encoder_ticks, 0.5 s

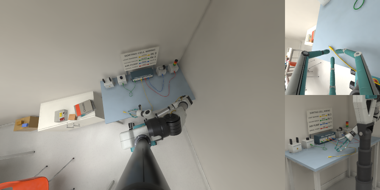R joints 36 49 -113 130 -29 -45 -112, 276 64 70, 40 64 -65, -34 -55 -76, 24, tips 0 -18 199, 16 9 200, -16 9 200. Torso joints 480. Base. Camera 28 -23 1180, 35 -9 -93, -27 -96 0
2455,2600,758,3522,1714,1535,777,24,0,-18,199,16,9,200,-16,9,200,480,0,0,2048

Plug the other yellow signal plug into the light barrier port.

2466,2582,749,3513,1737,1538,761,24,0,-18,199,16,9,199,-16,9,200,481,0,0,2048
